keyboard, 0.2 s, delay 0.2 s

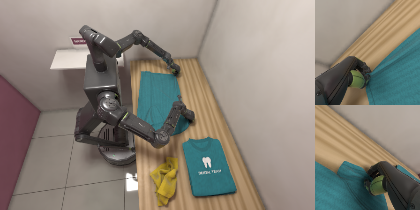R 309 1008 573, 2 100 0, 100 -2 -2, 1, tips 17 47 118, 21 63 123, 4 63 123, -13 64 122, -27 67 109. L 243 1004 1044, 0 100 0, -100 0 3, 0, tips 14 -48 121, 24 -57 125, 3 -58 125, -13 -52 122, -27 -54 109. Base. Camera 1020, 6 82 57, 100 -7 0

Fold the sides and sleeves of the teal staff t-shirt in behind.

R> f1 s1 z15 thumb -1 -6 1 middle 0 0 1 ring 0 2 0 little 0 1 -1
